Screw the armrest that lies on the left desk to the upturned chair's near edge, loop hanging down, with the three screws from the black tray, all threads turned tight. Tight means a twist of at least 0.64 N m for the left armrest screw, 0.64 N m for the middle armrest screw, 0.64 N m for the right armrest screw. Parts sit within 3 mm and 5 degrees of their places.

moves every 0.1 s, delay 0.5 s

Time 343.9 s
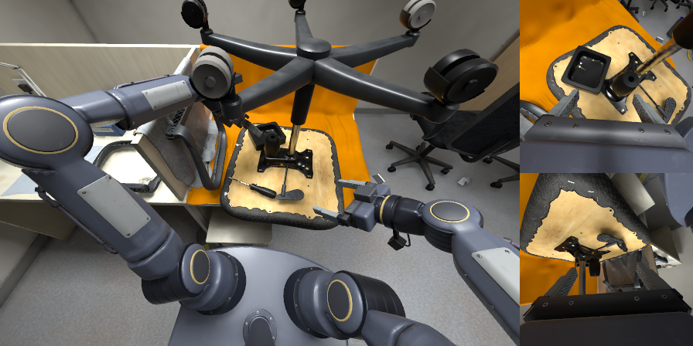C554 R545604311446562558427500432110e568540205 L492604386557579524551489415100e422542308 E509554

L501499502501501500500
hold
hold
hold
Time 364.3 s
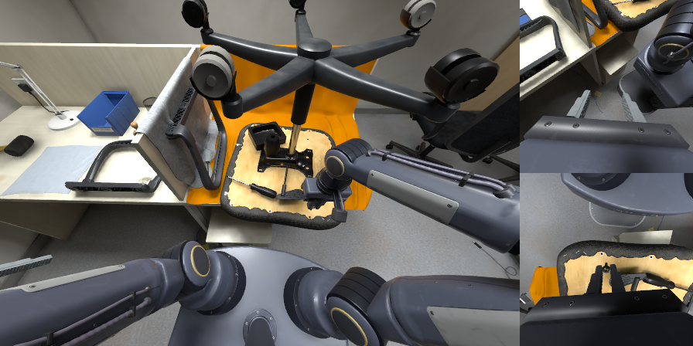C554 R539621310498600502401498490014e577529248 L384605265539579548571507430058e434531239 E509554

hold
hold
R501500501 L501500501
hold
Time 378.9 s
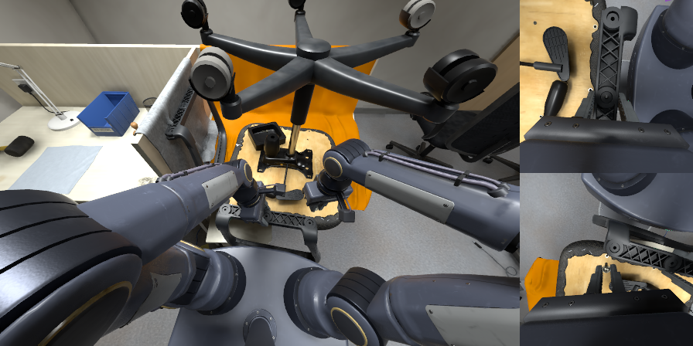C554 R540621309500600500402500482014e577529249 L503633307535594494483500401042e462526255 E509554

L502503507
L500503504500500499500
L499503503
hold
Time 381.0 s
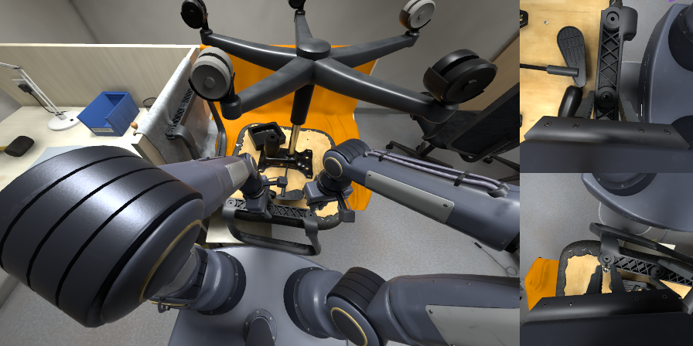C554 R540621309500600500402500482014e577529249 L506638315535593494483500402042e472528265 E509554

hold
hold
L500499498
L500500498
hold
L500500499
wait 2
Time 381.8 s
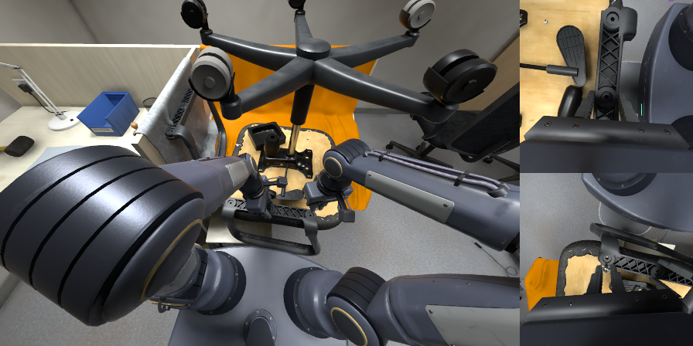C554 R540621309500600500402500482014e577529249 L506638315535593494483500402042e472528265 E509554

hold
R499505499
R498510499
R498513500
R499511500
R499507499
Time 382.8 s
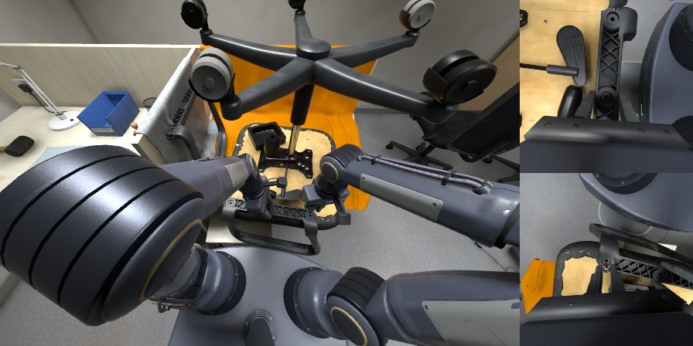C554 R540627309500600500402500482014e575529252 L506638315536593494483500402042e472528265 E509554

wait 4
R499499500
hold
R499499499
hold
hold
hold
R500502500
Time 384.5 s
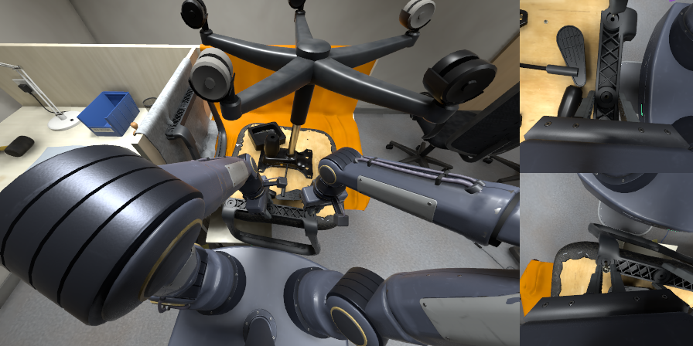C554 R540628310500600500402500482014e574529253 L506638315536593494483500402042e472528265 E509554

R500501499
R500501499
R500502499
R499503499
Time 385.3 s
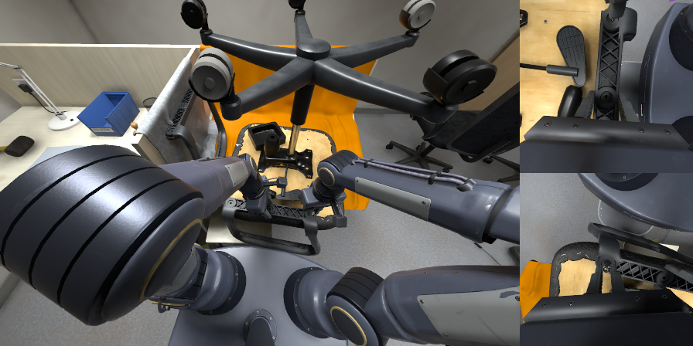C554 R540630310500600500402500482014e574528254 L506638315536593494483500402042e472528265 E509554

R500504499
R500504500
R500503500
R500503499
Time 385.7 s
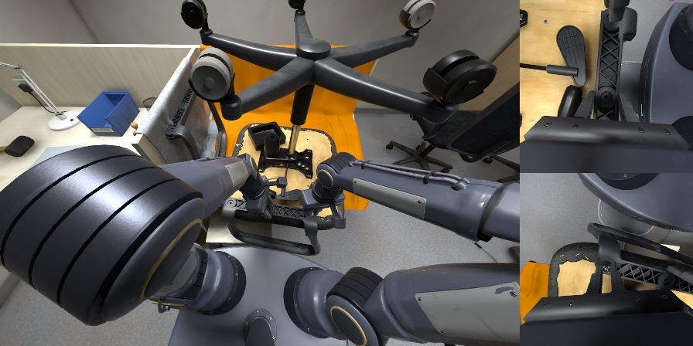C554 R540632310500600500402500482014e573528255 L506638315536593494483500402042e472528265 E509554

R499502499
R499502499
R499502499
R500499499 L499498499
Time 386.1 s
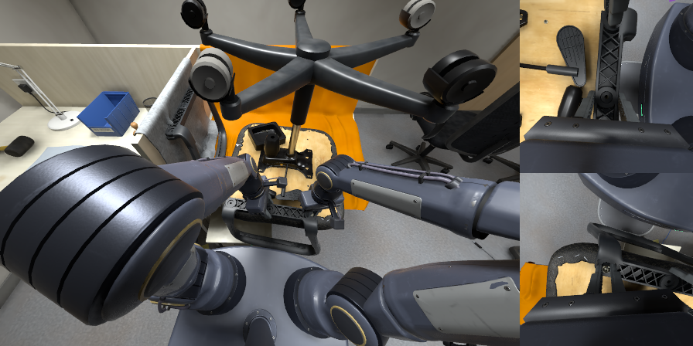C554 R540634310500600500402500482014e573528256 L506638315536593494483500402042e472528265 E509554

R499499499
hold
hold
hold
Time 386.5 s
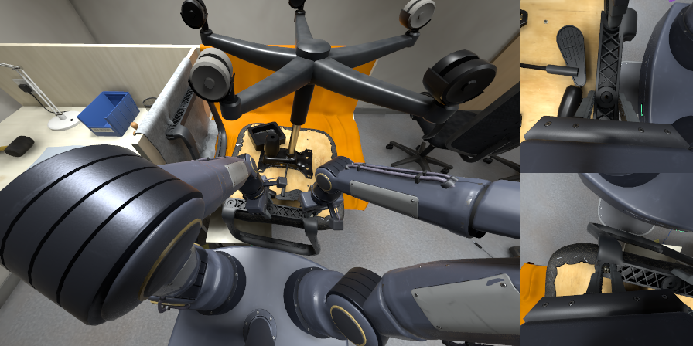C554 R540635310500600500402500482014e572528257 L506638315536593494483500402042e472528265 E509554

hold
R499500499500523500500
R500501499500546500500
R500501499500554500500
R499501499500554500500
R499501499500556500500
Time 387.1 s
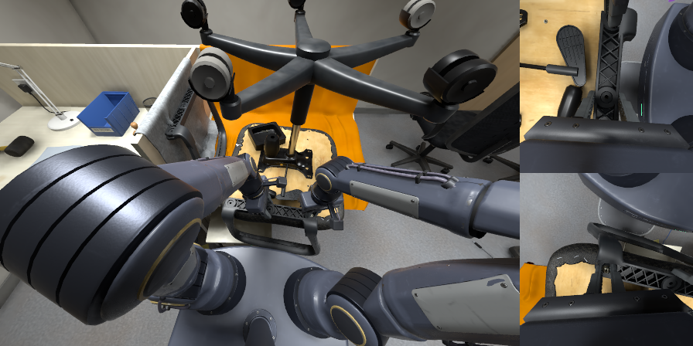C554 R540635310500600500402500482014e572528257 L506638315536593494483500402042e472528265 E509554

R499501499500556501500
R499501499500556501500
R499501499500555500500
R498501499500555500500
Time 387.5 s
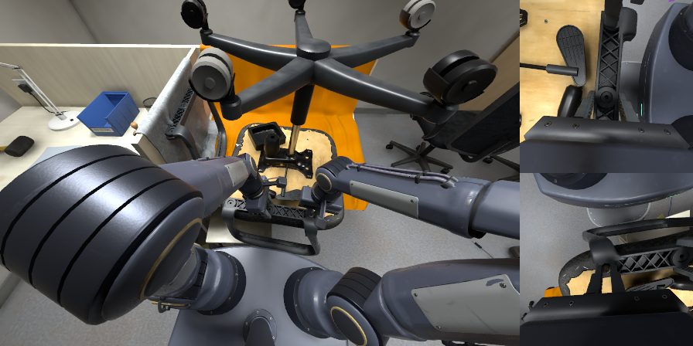C554 R540635310500600500410500544014e572528256 L506638315536593494483500402042e472528265 E509554

R498501499500555500500
R498501499500556501500
R498501499500555501500e494498499
R498501500500555500500
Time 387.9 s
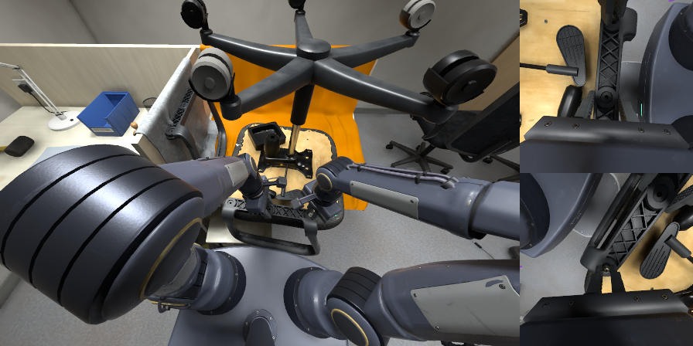C554 R540635309500600500473500596014e571528256 L506638315536593494483500402042e472528265 E509554

R498501500500556500500
R498501500501555501500
R498501500501556500500
R498501500500555500500
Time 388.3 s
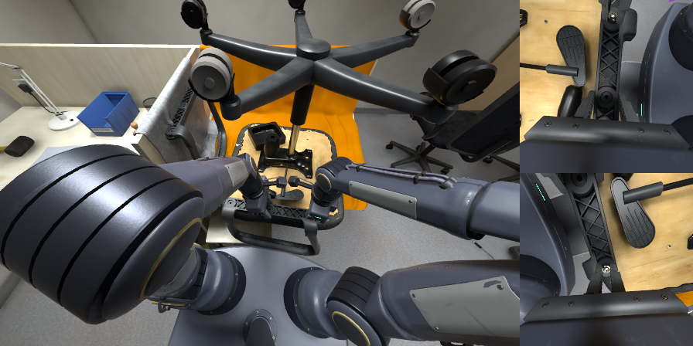C554 R540635309500600500552500586014e570527256 L506638315536593494483500402042e472528265 E509554

R498501500500555501500
R499501500501555501500
R499501501500556500500e491499499
R499501501500556500500
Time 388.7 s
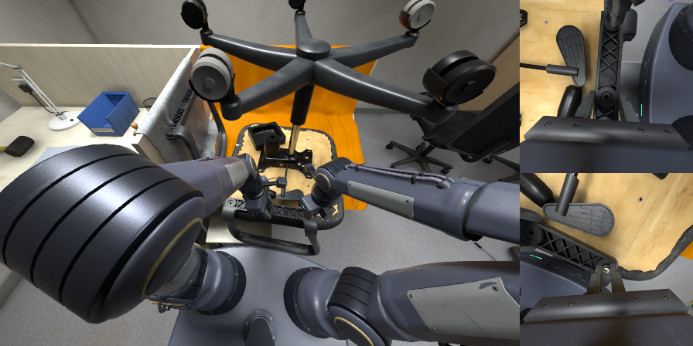C554 R540635309500600500598500520014e568527255 L506638315536593494483500402042e472528265 E509554

R499501501501552500500
R499501500501532500500
R499500500500512500500 L500498500
R499498500
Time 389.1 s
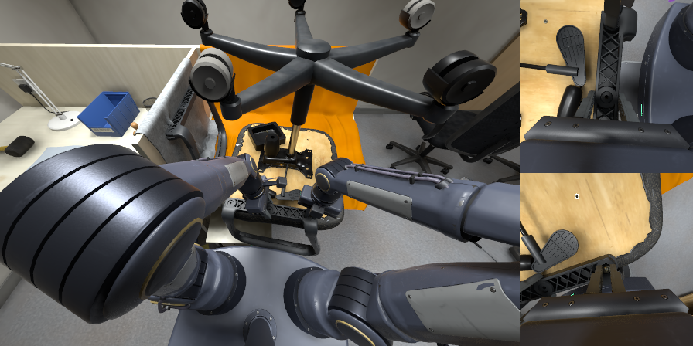C554 R540635309500600500581500441014e566527255 L506638315536593494483500402042e472528265 E509554

R499496500
hold
hold
hold
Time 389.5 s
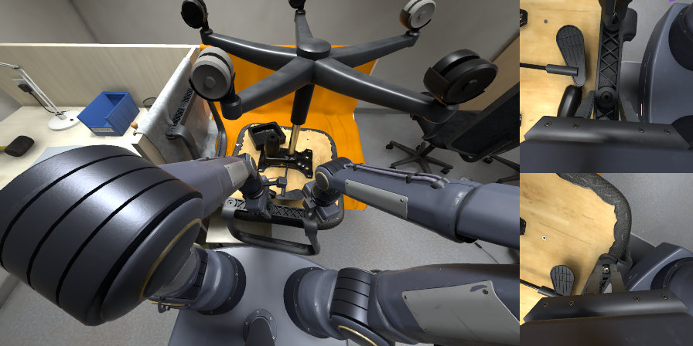C554 R539635309500600500534500406014e564526254 L506638315536593494483500401042e472528265 E509554

hold
hold
hold
R500496500501500500510
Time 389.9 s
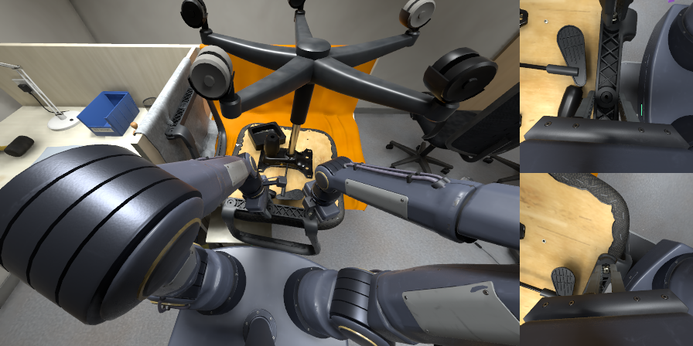C554 R539634309500600500533500406014e565526254 L506637315536593494483500402042e472528265 E509554

R500496500501500500507
hold
R499497499
hold
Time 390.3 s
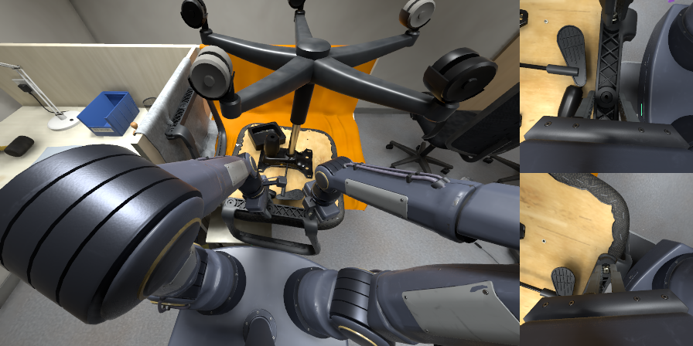C554 R539634309500600500533500406014e565526254 L506637315536593494483500402042e472528265 E509554

hold
R500500499
hold
hold
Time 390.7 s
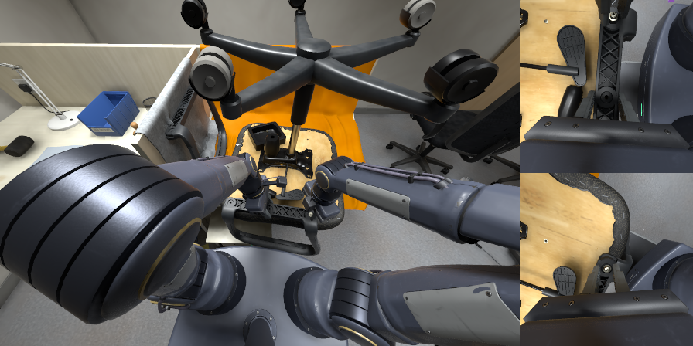C554 R540633310500600501533500406021e566526253 L506638315536593494483500402042e472528265 E509554

hold
R500497499 L500499499
R500494499500496500479 L500500499
R500495499500477500500
R500498500500457500500
R500500500500447500500
R500500500500446500500
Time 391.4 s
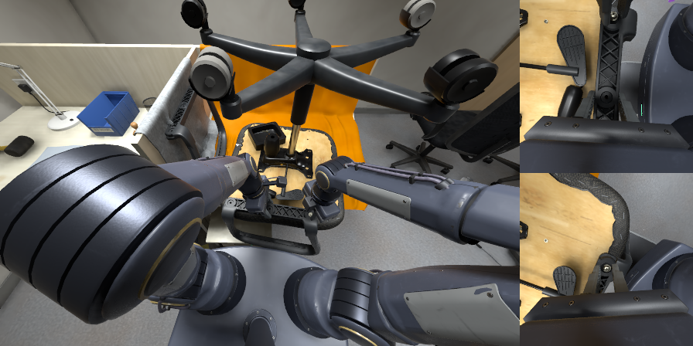C554 R540634309500600500533500406021e566526253 L506638315536593494483500402042e472528265 E509554

R500499499500446500500
R499499499500444500500
R499499499500445500500
R500500500500445499500
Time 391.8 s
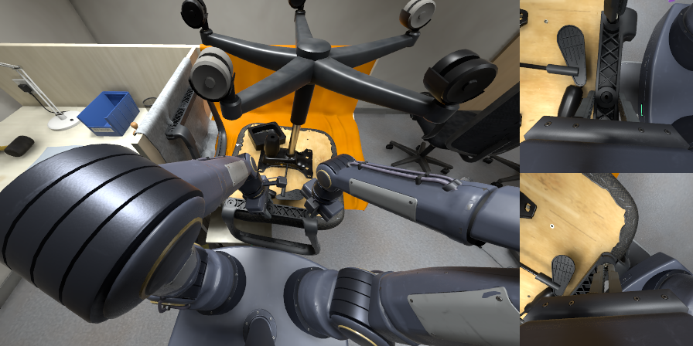C554 R540632309500600500570500429000e568527253 L506638315536593494483500402042e472528265 E509554

R500500500500446499500
R499499499500446500500
R499499499500445500500
R500500499500445500500e500499499
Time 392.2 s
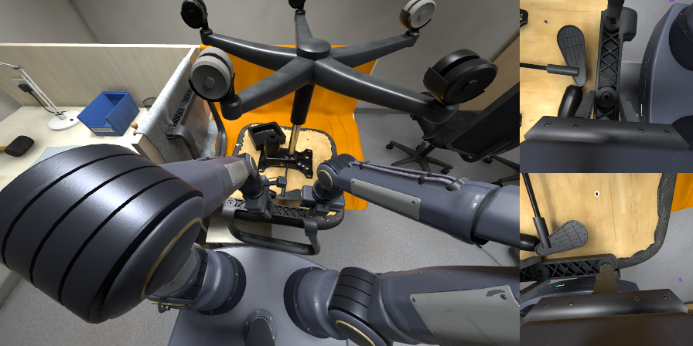C554 R540632309500600500600500503000e570527254 L506638315536593494483500402042e472528265 E509554

R500500499500446500500
R499499499500444500500
R500499500500444500500
R500499500501445500500
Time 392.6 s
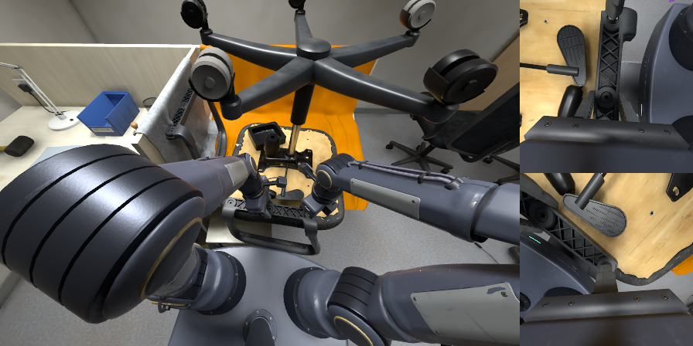C554 R540632309500600500566500576000e571528254 L506638315536593494483500402042e472528265 E509554

R500500500501445500500
R500500499500445500500
R499499499500445500500
R499499499500445500500
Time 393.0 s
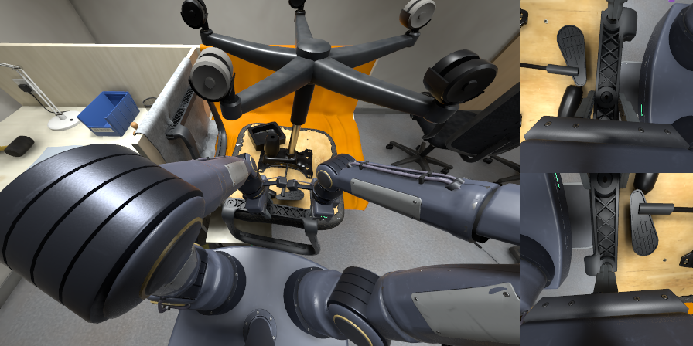C554 R540632309500600500489500599000e571528254 L506638315536593494483500402042e472528265 E509554

R500500500500446500500
R500500500501450500500
R499502499501468500500 L499500499500500500490
R499504499500493500500 L499499499500500499490
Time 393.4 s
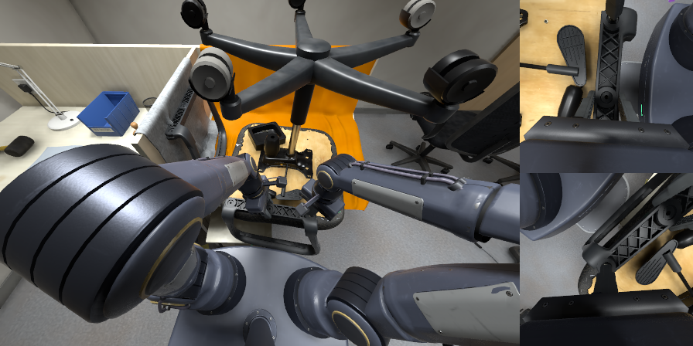C554 R540632309500600500420500559000e572528255 L506638315536593494483500402042e472528265 E509554

R500503499500521500500 L500499499499500499490
R500502499500544500500
R500502499500554500500e494498500 L500499499500500500500
R500502499499555500500
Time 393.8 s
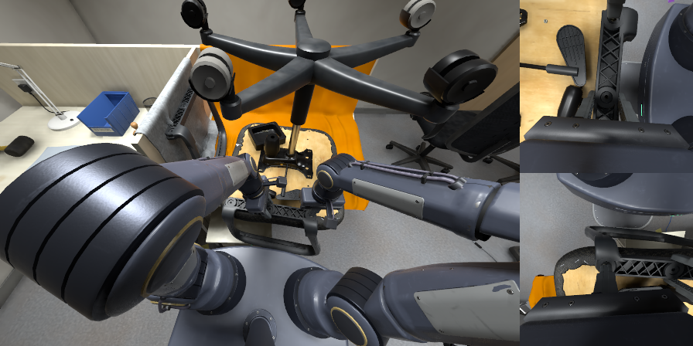C554 R540632309500600501401500488000e573528255 L506638315536593494483500402041e472528265 E509554

R500502499500556500500
R500502499500557500500
R499502499500556500500
R499502499500555500500
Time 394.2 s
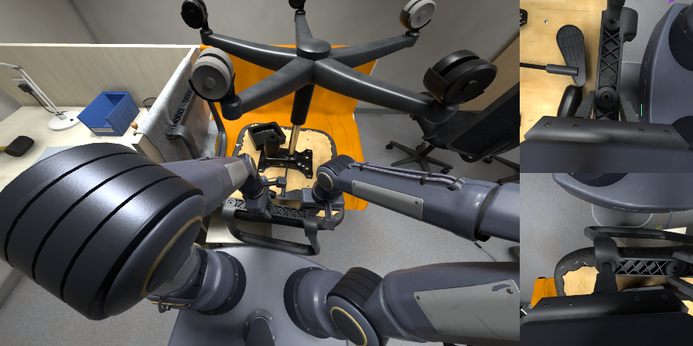C554 R540633310500600501403500526000e572528255 L506638315536593494483500401042e472528265 E509554

R499502499500556500500
R499502499500555501500
R499502499500555501500
R498502499500555501500
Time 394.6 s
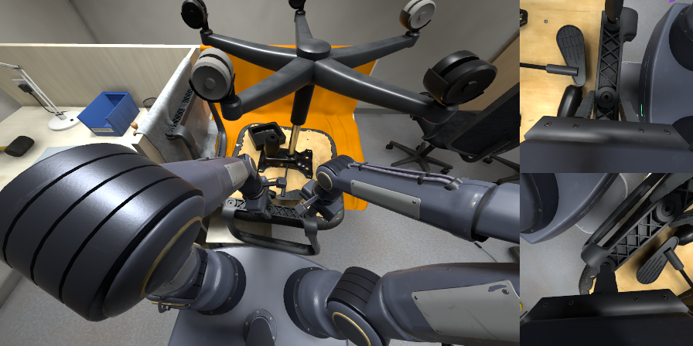C554 R540633310500600501453499589000e571528255 L506638315536593494483500401042e472528265 E509554

R498502499500556500500e492498500
R498502499500556500500
R498502499500556501500 L499499500
R498502500500555501500
